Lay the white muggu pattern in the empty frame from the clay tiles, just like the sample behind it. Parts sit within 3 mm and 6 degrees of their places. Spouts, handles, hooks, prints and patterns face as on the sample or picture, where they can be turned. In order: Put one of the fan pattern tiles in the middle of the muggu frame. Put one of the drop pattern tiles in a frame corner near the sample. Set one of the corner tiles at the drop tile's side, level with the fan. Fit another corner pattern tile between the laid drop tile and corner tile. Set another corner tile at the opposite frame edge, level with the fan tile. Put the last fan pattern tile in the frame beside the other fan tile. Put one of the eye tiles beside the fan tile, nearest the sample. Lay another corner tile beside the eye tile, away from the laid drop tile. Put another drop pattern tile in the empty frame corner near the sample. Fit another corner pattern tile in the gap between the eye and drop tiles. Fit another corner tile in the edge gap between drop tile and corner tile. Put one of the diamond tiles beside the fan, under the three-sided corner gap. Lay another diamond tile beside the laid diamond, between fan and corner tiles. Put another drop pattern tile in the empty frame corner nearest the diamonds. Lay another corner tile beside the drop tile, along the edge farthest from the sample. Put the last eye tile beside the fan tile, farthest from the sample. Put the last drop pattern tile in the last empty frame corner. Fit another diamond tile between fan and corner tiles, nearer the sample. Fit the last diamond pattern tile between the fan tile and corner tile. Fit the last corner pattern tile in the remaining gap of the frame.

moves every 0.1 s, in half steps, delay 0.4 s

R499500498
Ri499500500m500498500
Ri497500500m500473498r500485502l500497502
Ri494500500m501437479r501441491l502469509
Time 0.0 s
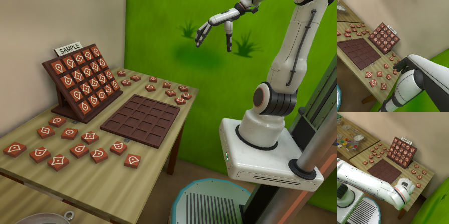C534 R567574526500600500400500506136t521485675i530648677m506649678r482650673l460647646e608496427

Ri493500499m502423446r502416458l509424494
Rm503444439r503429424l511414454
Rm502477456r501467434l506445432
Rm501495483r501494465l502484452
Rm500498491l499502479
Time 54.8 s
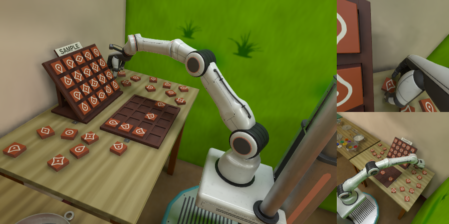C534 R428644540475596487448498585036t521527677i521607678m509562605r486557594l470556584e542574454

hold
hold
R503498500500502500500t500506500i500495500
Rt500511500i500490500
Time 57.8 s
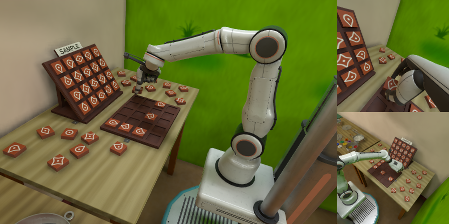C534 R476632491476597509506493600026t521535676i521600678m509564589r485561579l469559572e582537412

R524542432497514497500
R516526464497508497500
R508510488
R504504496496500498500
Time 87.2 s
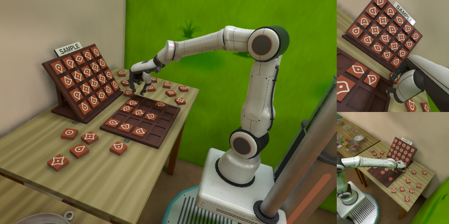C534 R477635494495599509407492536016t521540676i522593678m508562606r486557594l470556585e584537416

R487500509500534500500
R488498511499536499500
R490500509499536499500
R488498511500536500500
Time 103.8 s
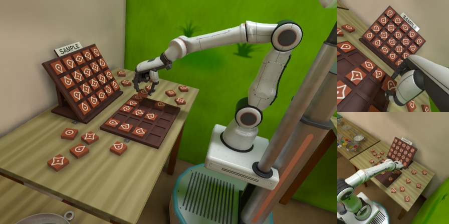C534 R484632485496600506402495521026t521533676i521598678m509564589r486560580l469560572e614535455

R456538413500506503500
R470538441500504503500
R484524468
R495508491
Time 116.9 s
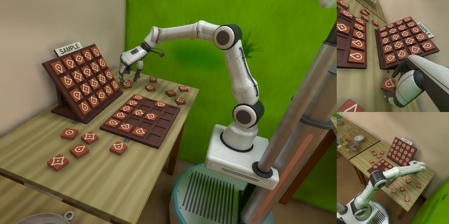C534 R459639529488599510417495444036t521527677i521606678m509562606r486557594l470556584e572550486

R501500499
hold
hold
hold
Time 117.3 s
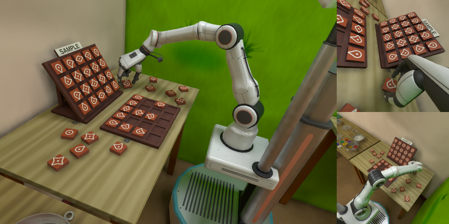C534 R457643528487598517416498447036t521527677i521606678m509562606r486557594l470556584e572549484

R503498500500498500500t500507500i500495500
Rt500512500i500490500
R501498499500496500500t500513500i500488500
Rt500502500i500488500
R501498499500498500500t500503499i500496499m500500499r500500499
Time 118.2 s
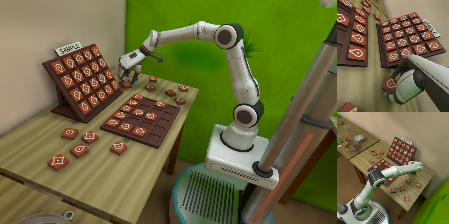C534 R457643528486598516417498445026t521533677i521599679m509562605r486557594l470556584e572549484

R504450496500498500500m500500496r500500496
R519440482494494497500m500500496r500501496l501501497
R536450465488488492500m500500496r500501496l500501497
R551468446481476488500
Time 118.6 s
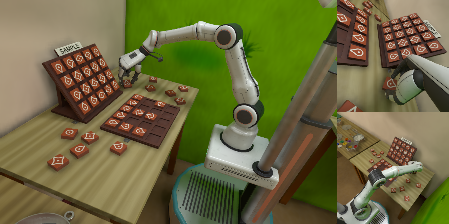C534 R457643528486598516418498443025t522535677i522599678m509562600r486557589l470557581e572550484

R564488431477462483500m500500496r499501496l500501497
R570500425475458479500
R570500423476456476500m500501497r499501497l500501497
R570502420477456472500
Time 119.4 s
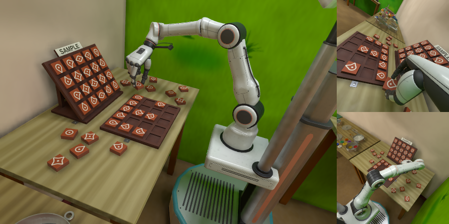C534 R478632506502600493445495417025t522535677i521599678m509562591r486559581l469559573e574548483

R519522477493488490500
R510508491
hold
hold
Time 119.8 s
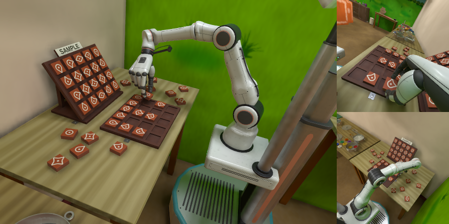C534 R491637491521597486467493406026t521535677i521599678m509564589r486560580l469559572e570550482

R501498499499500499500
hold
hold
hold
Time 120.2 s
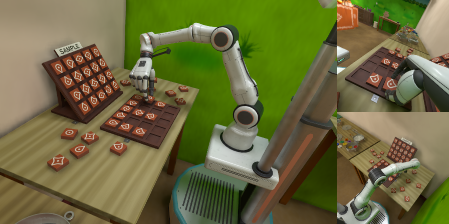C534 R492639489524596485470493405026t521535677i521599678m509564589r486560579l469559572e568551482

hold
hold
R501500499
hold
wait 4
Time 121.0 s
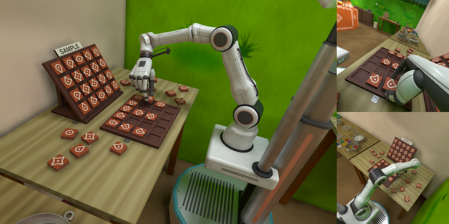C534 R492639489525596485470492405026t521535677i521599678m509564589r486560579l469559572e567552482

hold
R504504499503502500500
R506510500504504502500
R506510500
R504506502503502500500
R500506500505500493500
R497506497506500486500
R497504497505500487500
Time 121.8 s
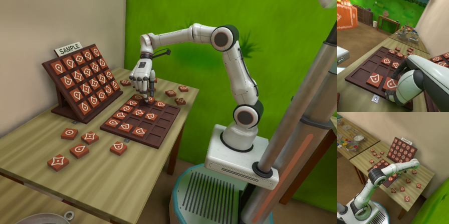C534 R493641489525596486469494405026t521535677i521599678m509564589r486560579l469559572e568551482

R499500499
hold
hold
Rt502514497r499501500
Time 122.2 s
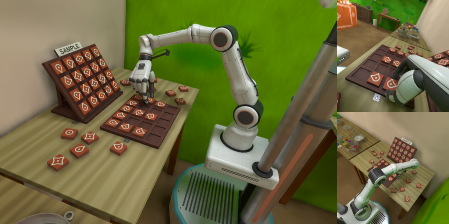C534 R493643489529595488468498405025t521535677i521599678m509564589r486560579l469559572e566552482

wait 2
Rt501507499i501493499
Rt499500500i500499500r501500500
R501498499499500499500t500499500i500501500
R501496499t500498500i500502500
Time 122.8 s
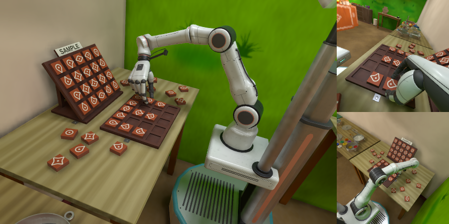C534 R493643489531594489468500405025t521535677i521599678m509564589r485561580l469559572e565553482

R501482501t500498500i500502500
R503460500501500501500t500497500i500503500r499500500
R497452511501504504500t500494500i500505500m500499506r499499502l500498504
R483462529503510506500i500504500m500499508r500497509
R470476557502520509500m500499508r500499507l501498508
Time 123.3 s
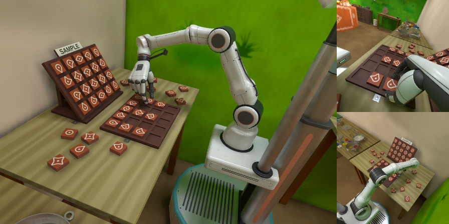C534 R493643489532594489468499405028t521533677i521601678m509564589r486561580l469559572e565553482

R461488579504528513500m500500508r500499504l501499506
R459496594506532516500m500499508r500500503
R459500597509532516500l500500502
R457500596511532515500m500500503r500500503l500500502
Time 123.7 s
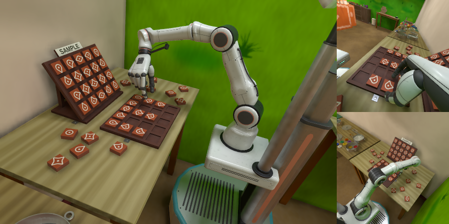C534 R491635492529595489465500406035t521528677i521606678m509563594r486559583l469557575e567552482

R455498593512532516500r500500503l500500502
R446498590513532518500m500500501r500500503l501500502
R438498581513532515500
R433510569515532513500r500499502l501499501
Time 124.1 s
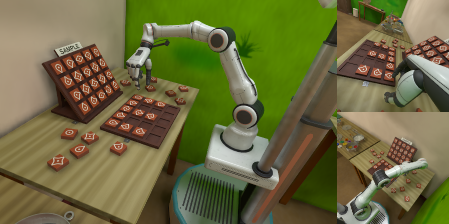C534 R481633510517598487445499416036t521527677i521606678m509562604r486558589l469556581e566555489

R431530555514528512500
R443536536512522510500
R467528517508512509500
R487512506505506506500
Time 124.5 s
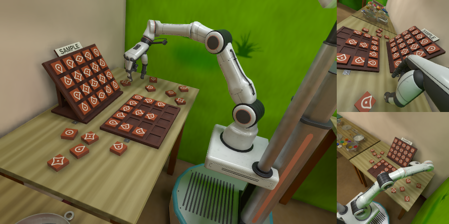C534 R468633529506599491427498432036t521527677i521607678m509562605r486558592l470556584e565560496

hold
R499498499
hold
hold
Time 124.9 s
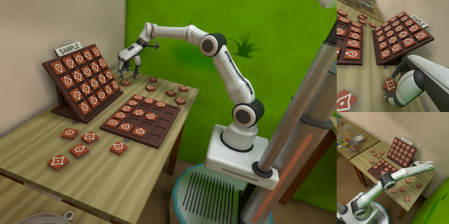C534 R456640538500600497417498444036t521527677i521607678m509562605r486557594l470555584e561564498

hold
R496504498501498501500
R486514497501494504500
R483522496501492504500
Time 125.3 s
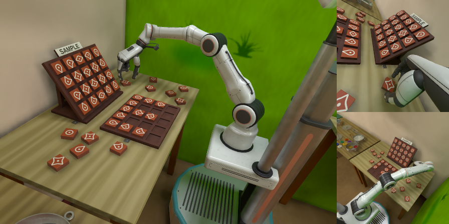C534 R455640539498600499417498445036t521527677i521607678m509562605r486557594l470555584e561564498

R492524497
R499518499
R501506499500500500500
hold
hold
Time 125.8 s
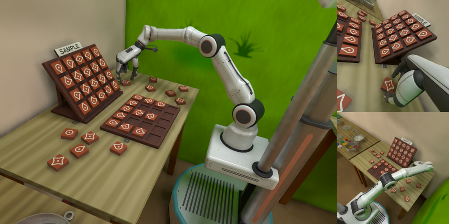C534 R453643538497600500419497442036t521527677i521607678m509562605r486557594l470555584e559566498

hold
hold
Rt500507500i500493500
R501500499500502500500t500512500i500488500
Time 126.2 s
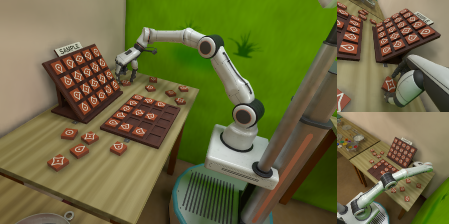C534 R452646538497600499419497441036t521527677i521607678m509562605r486557594l470555584e559567499

R501500499500504500500t500513500i500487500
Rt500499500i500490500
R501498499500502500500t501504498i501494498m500500499r500500499
R503500500500504500500t502509497i502490497m500500496r500500496l500501497
Rt502516497i502490497m500499495l501501496
R501492499i501489497m500500495r500500496
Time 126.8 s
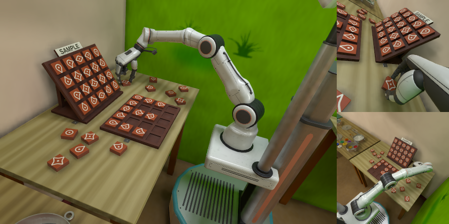C534 R452646538497600500418497443026t521534678i521599679m509562605r486557594l470555584e559566498

R501472499500502500500i501488497m500500495r500500496l501501496
R504448496m500500495r500500496
R526442481501506501500m500500496r500501496l500501497
R549448461501512501500m500500496r500501496l500501497
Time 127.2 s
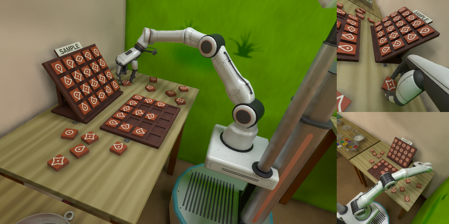C534 R453646538497600499417497444025t521533676i522598678m509561601r486557590l470556581e560566498

R562460446501520501500t501513497m500500496r499501496l500501497
R565472438501528501500m500500496r499501496l500501497
R567482434501530501500
R566490424501532501500m500502498r500502498l500501498
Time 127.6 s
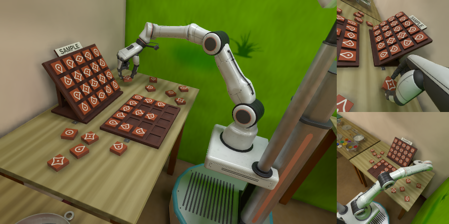C534 R456637536496600500415497447025t521534677i521598678m509562595r486557585l470557577e563561495

R566498415500536500500
R559500408500536500500
R553500403501536501500m500501499r499502499l500500499
R543498407501534501500
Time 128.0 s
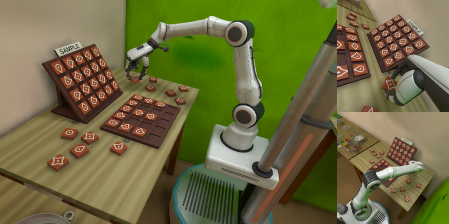C534 R470631523494600502406495466025t521534676i521598678m509562591r486558581l469559574e581544480

R529498422500528500500
R520498436501522499500
R515500443500520497500
R515502443500520500500
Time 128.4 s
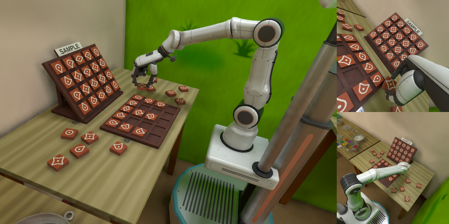C534 R482631503493600504400493494026t521534676i521598678m509564589r486560580l469559572e602536461

R512512445500520500500
R508522447500518500500
R504526451500518500500
R505526455500516500500
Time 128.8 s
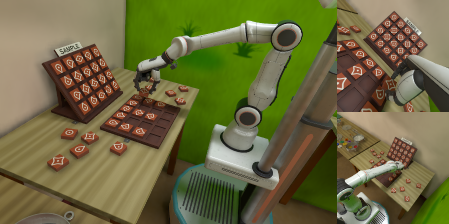C534 R486631489494600507401493511026t521534676i521598678m509564589r485561580l468559572e615535454

R503520465500512500500
R501514477500508500500
hold
hold
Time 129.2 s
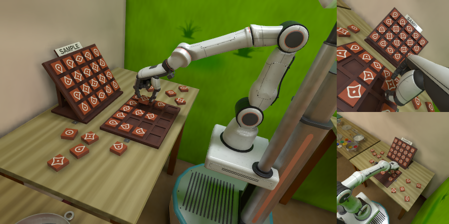C534 R488636478494600508403493525026t521534676i521598678m509564589r485561580l468559572e620536454

Rt500513497i502487497
hold
hold
hold
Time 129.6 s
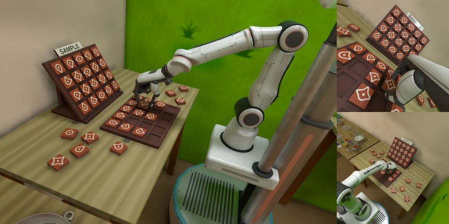C534 R488639473495599509405493529026t521534676i521598678m509564589r485561580l468559572e619536455

hold
hold
R503508497501500501500
R503516494503498503500
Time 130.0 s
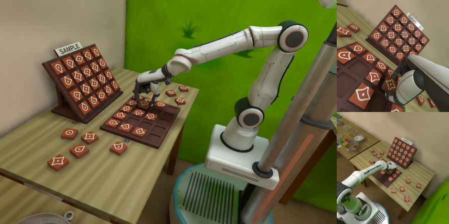C534 R488639474495600508405493529026t521534676i522598678m509564589r485561580l468559572e619536455

R502514493503498503500
R502508496
R504506499494498503500
R504504504489498502500
R503500506491500502500
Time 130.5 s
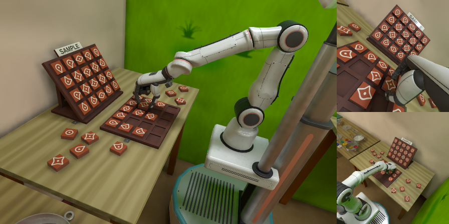C534 R488641473494599510404491528026t521534676i522598678m509564589r485561580l468559572e619536455

hold
hold
hold
hold
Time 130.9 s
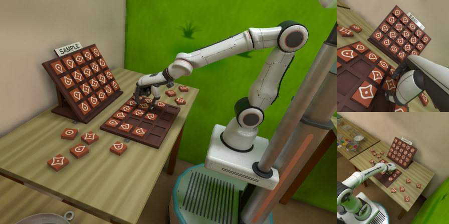C534 R489643473492600505404491528026t521534676i522598678m509564589r485561580l468559572e619536455

R501500501499500501500t501506499i501493499
Rt500499500i500499500
R501498501i500501500
Rt500498500i500502500
R500484500t500498500i500502500
R500462500t500497500i500503500
